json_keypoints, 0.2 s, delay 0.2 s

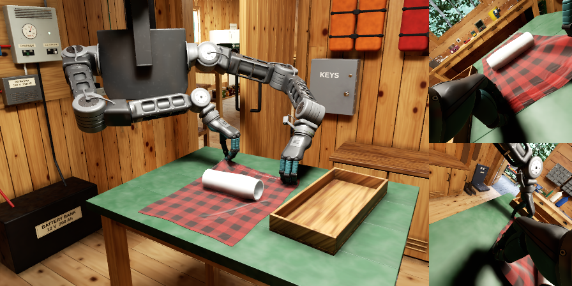R 333 270 47, 1 1 -100, 58 82 2, 0, tips 13 38 126, 22 47 125, 4 49 126, -12 47 122. L 503 422 15, 0 -1 -100, -68 73 0, 25, tips 15 -26 124, 21 -66 125, 4 -65 125, -13 -64 122. Base. Camera 1425 10 446, -94 18 -30, 19 98 -3
{"right": {"points": [331.9, 268.0, 167.1, 327.3, 261.5, 46.9, 338.8, 277.9, 47.3], "thumb": [13.1, 37.7, 125.5], "index": [22.4, 47.2, 124.7], "middle": [3.6, 48.7, 126.2], "ring": [-12.5, 46.7, 122.0]}, "left": {"points": [503.5, 422.4, 134.8, 487.9, 438.1, 14.7, 518.7, 405.2, 14.8], "thumb": [15.1, -25.7, 124.4], "index": [21.5, -66.1, 125.0], "middle": [3.7, -65.3, 125.0], "ring": [-12.7, -63.9, 121.8]}, "base": [0.0, 0.0, 0.000]}

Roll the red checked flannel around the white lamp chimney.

{"right": {"points": [331.6, 267.3, 167.0, 327.0, 260.7, 46.9, 338.5, 277.1, 47.2], "thumb": [16.2, 56.9, 119.2], "index": [20.3, 38.5, 121.2], "middle": [4.9, 42.9, 123.4], "ring": [-12.5, 47.5, 122.0]}, "left": {"points": [506.3, 417.1, 131.0, 494.8, 428.2, 10.9, 517.1, 404.3, 11.0], "thumb": [15.4, -32.2, 123.8], "index": [21.5, -59.9, 125.0], "middle": [3.7, -57.4, 125.1], "ring": [-12.6, -55.1, 121.8]}, "base": [0.1, -0.1, 0.000]}
